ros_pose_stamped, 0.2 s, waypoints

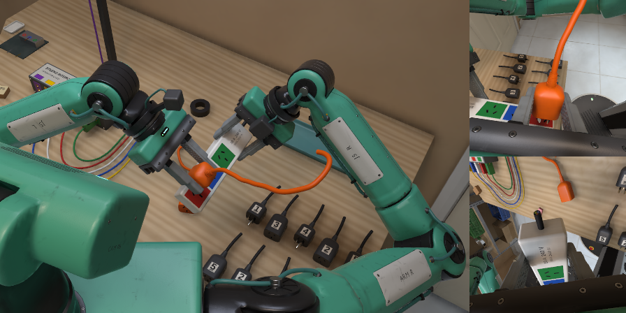R 492 -213 1025, 1 64 -77, -34 -72 -61, 54. L 362 -158 1085, -29 -67 -68, -85 51 -14, 37. Camera -144 -171 1731, 65 -5 -76, -3 -100 4
right_pose: {position: {x: 0.4916, y: -0.2129, z: 1.0245}, orientation: {x: -0.925, y: 0.163, z: 0.054, w: 0.338}}
right_gripper: {position: 0.0536}
left_pose: {position: {x: 0.3619, y: -0.1579, z: 1.0845}, orientation: {x: 0.430, y: -0.810, z: 0.249, w: 0.311}}
left_gripper: {position: 0.0368}

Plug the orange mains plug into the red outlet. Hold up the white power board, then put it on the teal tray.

right_pose: {position: {x: 0.4910, y: -0.2131, z: 1.0251}, orientation: {x: -0.923, y: 0.172, z: 0.057, w: 0.340}}
right_gripper: {position: 0.0437}
left_pose: {position: {x: 0.3659, y: -0.1551, z: 1.0693}, orientation: {x: 0.430, y: -0.810, z: 0.249, w: 0.311}}
left_gripper: {position: 0.0004}
